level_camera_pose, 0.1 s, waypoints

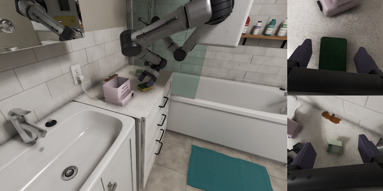R -29 177 1201, -71 65 -28, -30 9 95, 94. L 12 410 865, -61 69 -40, -55 0 84, 94. Base. Camera 1306, 1 52 86, 100 -1 0
R493544550429565472470509595094 L503603466439569460445500584094 B500500500

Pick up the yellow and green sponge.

R493544550429565472470508595094 L503609467439568460445501584094
